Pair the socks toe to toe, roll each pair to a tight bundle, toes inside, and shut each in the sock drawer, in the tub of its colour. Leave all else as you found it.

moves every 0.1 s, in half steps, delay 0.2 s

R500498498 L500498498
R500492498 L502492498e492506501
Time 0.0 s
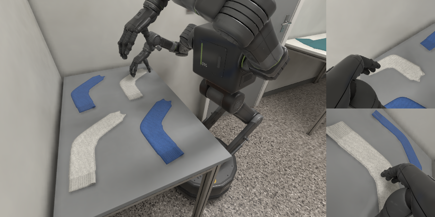C538 R465619495500600500415500448096t515488623i521606624m504606625r487607622l472604602e536602559 L477551402500600500585500552096t515512623i521394624m504394625r487393622l472396602e543516350

R502476498e498496494 L504476500e482514501
R502458498500500502500e497486490 L504458500500500502500e476512502
R502446498e495476492 L504446500e477504506
R500442500e488468495 L502442496e479500510
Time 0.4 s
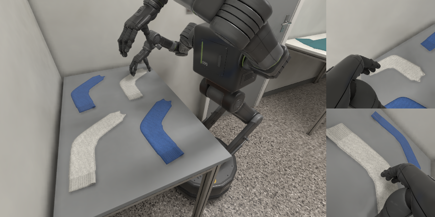C538 R465615495500600500415499448096t515488623i521606624m504606625r487607622l472604602e535601558 L478547402500600500585500552096t515512623i521394624m504394625r487393622l472396602e541517350

R500448498e490468495 L500450496e481498513
R500456498e494466496 L498460496e483500513
R500468498e502470494 L496472496500500498500e481506511
R500482498500500498500e505482492 Le481520511
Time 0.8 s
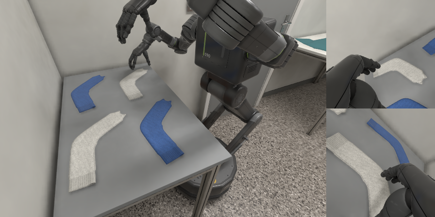C538 R465604495499600500415499448096t515488623i521606624m504606625r487607622l472604602e534594557 L478537402499600499585501552096t515512623i521394624m504394625r487393622l472396602e537517352

R500494498
hold
hold
hold
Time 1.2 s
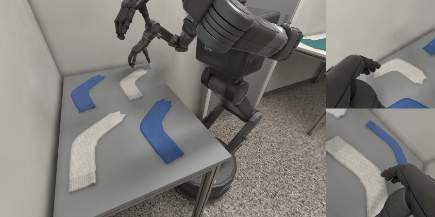C538 R465603495500600500415500448096t515488623i521606624m504606625r487607622l472604602e534592556 L477535402500600500585500552096t515512623i521394624m504394625r487393622l472396602e535520353

hold
E507497
E527489
E551479
E566473
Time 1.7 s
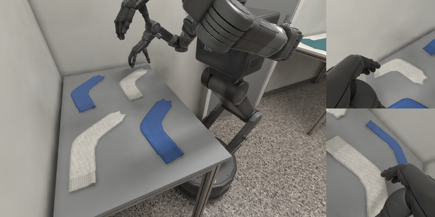C538 R465603495500600500415500448096t515488623i521606624m504606625r487607622l472604602e534592556 L477535402500600499585500552096t515512623i521394624m504394625r487393622l472396602e535520353

E559476
hold
hold
hold
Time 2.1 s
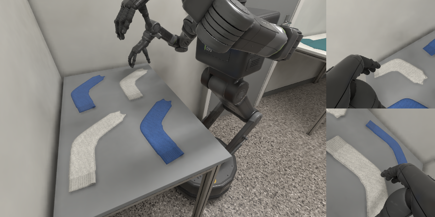C538 R465603495500600500415500448096t515488623i521606624m504606625r487607622l472604602e534592556 L477535402500600500585500552096t515512623i521394624m504394625r487393622l472396602e535520353

hold
hold
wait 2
R476502473502490501500t500505501i500495501m500495500r500495500l500497502 L482526485496510500500t500495501i500505501m500505500r500505500l500503502e508504486
R448506447501480503500t500510501i500490501m500489500r500489500l500492504 L464556471491520501500t500490501i500510501m500511500r500511500l500508504e517504472
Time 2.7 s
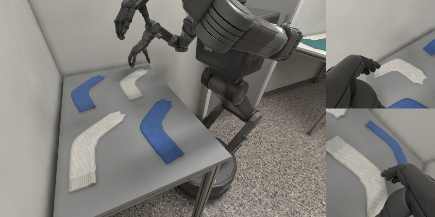C538 R465603495500600500415500448096t515488623i521606624m504606625r487607622l472604602e534592556 L477535402500600499585500552096t515512623i521394624m504394625r487393622l472396602e535520353

R419510421501472503500t500511501i500488501m500488500r500488500l500491504 L445586453487528501500t500489501i500512501m500512500r500512500l500509504e528498462
R407512410500468504500t500513500i500488500m500488500r500488500l501492504 L438598445485534500500t500487500i500512500m500512500r500512500l501508504e524514462
R408510412500466504500t500512500i500489500m500488500r500488500l501494503e381440481 L438596445485534500500t500488500i500511500m500512500r500512500l501506503e512532468
R417510420500470504500t500512500i500489500m500488500r500488500l500491502e398456471 L442594451487532501500t500488500i500511500m500512500r500512500l500509502e503550475
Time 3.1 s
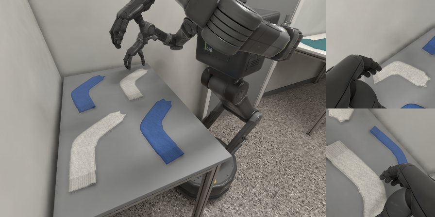C538 R454604485499600500423500436080t515499624i521594626m504595625r488595622l472596606e514584556 L470547396499600492592504540080t515501624i521406626m504405625r488405622l472404606e539521346

R422508426499472504500t500513500i500489500m500488500r500488500l500490502e411482452 L447586455486530503500t500487500i500511500m500512500r500512500l500510502e501556481
R423508427499472504500t500504500i500499500m500499500r500495500l500492500e423522429 L450584457486530503500t500488500i500511500m500512500r500512500l500511500e498564484
R423510423499472504500t501519497i500491499m500496499r500496500l500495499e429544408 L450584457486530503500t500490500i500511500m500512500r500511500
R416512413498468506500t500501500i500496500m500496500r500496500l499504498e429544391 L445592453486532503500t500493500i500505500m500505500r500505500l499503498
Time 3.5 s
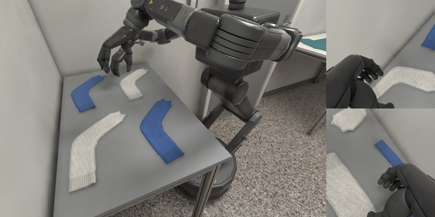C538 R437607470497600501438499422051t515514624i521580626m504580625r488580622l473583611e495579547 L458565386497598483598507518050t515486624i521421626m504420625r488420622l473417611e540531342

R408510406500464506500t500501500i500495500l499500499e425530378 L439600448484534502500t500498500i500504500m500504500r500504500l499506499
R403510402500462506500t500501500i500498500m500499500r500498500l500496500 L436608445484536502500t500501500i500501500m500501500l500505500
R404510404500464504500t501520496i500489498m500496499 L436606445484536502500t500492498i500507499m500504499l500505500
R405510407499468504500t500499500i500501500m500499500l500497500 L439604448486532503500t500498500i500501500m500501500
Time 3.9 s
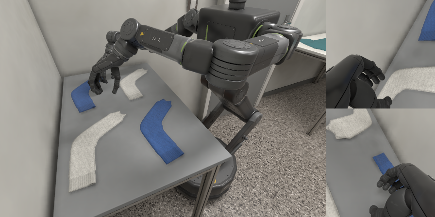C538 R419610453495600500457498410042t515519624i521575625m504577625r488576622l472582609e481586524 L446585376491596474600508495034t515478624i521429626m504429625r488429622l472425609e539543342

R410510411499472504500i500503500 L441598449488524504500t500493499i500504499m500502500l500501500
R420512419500480504500i500506501 L447588454490518503500t500502500i500498500m500499500
R431510430500488504500 L455574461493514502500t500502500m500499500
R458506453 L471546476t500503501
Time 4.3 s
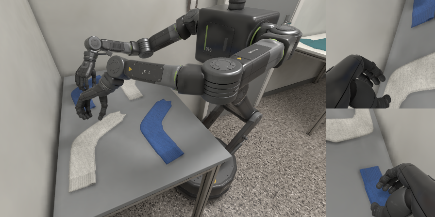C538 R400613435494600499477497403038t515521624i521574625m504575625r488576622l472577609e469579497 L433605365485593468597507475026t515473624i521433625m504431625r488430622l472428609e536554347

R485500479 L489518489
hold
hold
L502496501499500502500
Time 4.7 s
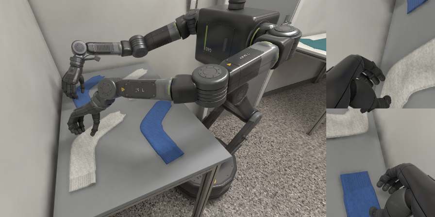C538 R393614427493600499480498402041t515519624i521575625m504575625r488576622l472577609e467574487 L427614361483593467595507470031t515476624i521431625m504430625r488430622l472427609e534558351

hold
hold
hold
hold
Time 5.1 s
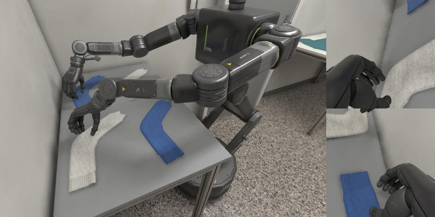C538 R393614427492600499480497402041t515519624i521575625m504575625r488576622l472577609e467574487 L427614361482592466595507470031t515476625i521431625m504430625r488430622l472427609e534558351

R506494500 L506494500
R506492500 L506494500
hold
hold
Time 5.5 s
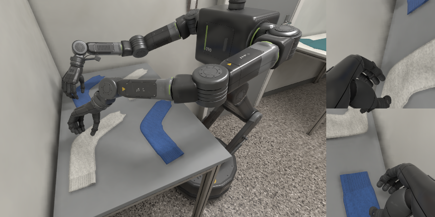C538 R393614427493600499480497402041t515519624i521575625m504575625r488576622l472577609e467574487 L427613361482592466595507470031t515476625i521431625m504430625r488430622l472427609e534558350

hold
B500499496
B500495483
B501490465
B501485449
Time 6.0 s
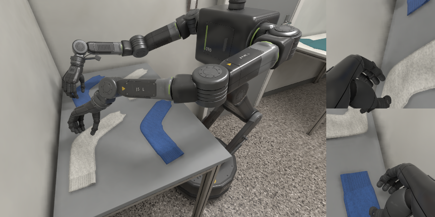C538 R393613431492600499478497402041t515519624i521575625m504575625r488576622l472577609e467574490 L426613364482593467595507468031t515476625i521431625m504430625r488430622l472427609e532558352

B501482439
B501481436
L504496501500500500500 B501483438
B501486449
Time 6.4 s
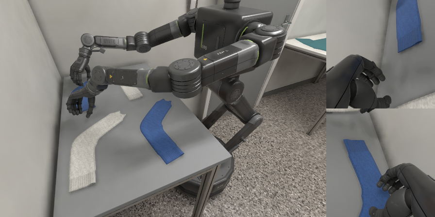C538 R388614469492600500462497408041t515519624i521575625m504575625r488576622l472577609e472574514 L410613398476593470588507452031t515476625i521431625m504430625r488430622l472427609e512558367

B501490463
R505496492 B500495482
hold
hold
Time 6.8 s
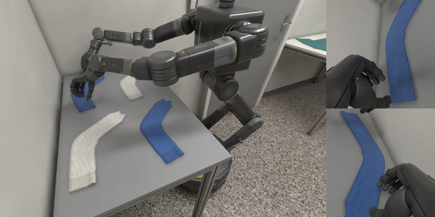C538 R390614495492600501451497413041t515519624i521575625m504575625r488576622l472577609e478574529 L403613422473592473582507443031t515476625i521431625m504430625r488430622l472427609e501558378

hold
hold
hold
hold
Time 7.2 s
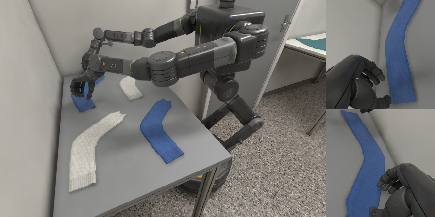C538 R390614494492600501452497412041t515519624i521575625m504575625r488576622l472577609e478574529 L403613420473593473582507443031t515476625i521431625m504430625r488430622l472427609e501558378

hold
hold
hold
hold
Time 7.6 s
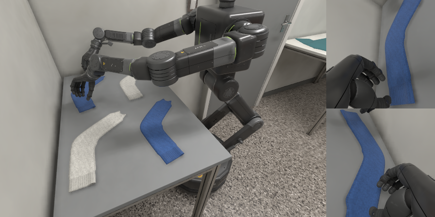C538 R390614494492600501452497413041t515519624i521575625m504575625r488576622l472577609e478574529 L403613421473593473582507443031t515476625i521431625m504430625r488430622l472427609e501558378

R504518500 L504520498
R504540502 L504544498
R506558502 L504560498
R504554500 L502554498
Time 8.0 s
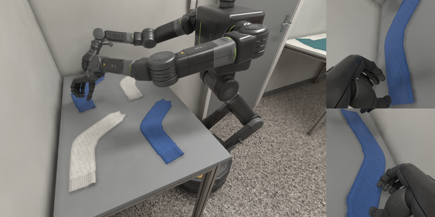C538 R390618494493600501452497412041t515519624i521575625m504575625r488576622l472577609e479575529 L403617421473593473582507443031t515476625i521431625m504430625r488430622l472427609e502560379

R504544500 L504542498
R504526498 L504528498
R504516498500500500500 L504514500
Rt500500501
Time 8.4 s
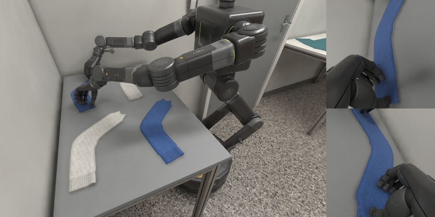C538 R390625494492600501452497413041t515519624i521575625m504575625r488576622l472577609e479577527 L403625421473592473582508443030t514476624i521431625m504430625r488430622l472427609e502564382

Lt503501500
Rt502500501 L500512496
Lt504501500
R504512502 L500510496t505501501i501499501
